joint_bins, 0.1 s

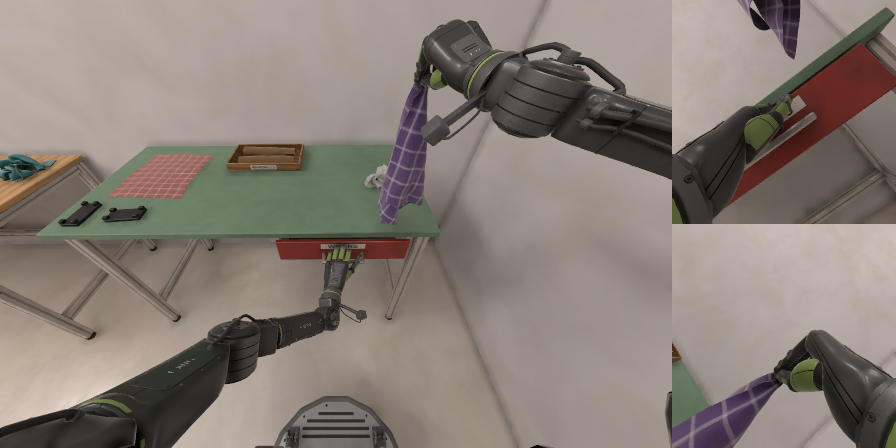R joints 114 55 -92 115 24 -46 57, 588 -163 1318, 87 1 -50, 44 45 78, 0, tips 14 44 124, 21 49 125, 3 52 126, -13 47 121, -27 49 109. L joints 38 -1 -94 37 -76 -59 142, 585 -33 739, 83 -16 -53, -52 14 -84, 0, tips 64 -95 80, 23 -78 106, 5 -85 111, -13 -78 105, -29 -60 87. Torso joints 448. Base. Head 0 45. Camera 103 -2 1420, 71 0 -71, 0 -100 0

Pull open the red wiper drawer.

128 128 128 128 128 128 128 0 128 128 128 128 128 128 128 128 128 128 128 128 128 128 128 128 128 128 128 128 128 128 0 128 128 128 128 128 128 128 128 128 128 128 128 127 128 129 128 128 128 128 128 128
